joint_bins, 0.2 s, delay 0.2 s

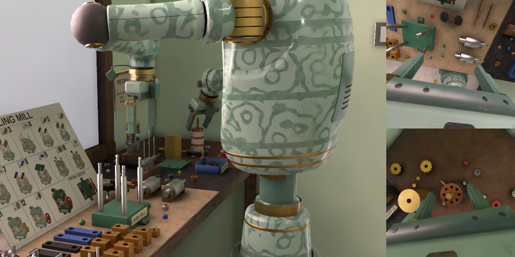R joints 12 72 -34 108 54 -72 -87, 421 -479 112, 42 -27 -87, -53 -85 1, 68. L joints 92 35 -102 124 109 -96 120, 346 118 220, 1 1 -100, 2 -100 -1, 110. Torso joints 411. Base. Camera -319 1424 491, 36 -91 -19, -93 -37 1

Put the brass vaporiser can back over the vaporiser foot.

137 138 133 138 150 114 130 181 128 128 128 128 128 128 128 255 128 128 128 128
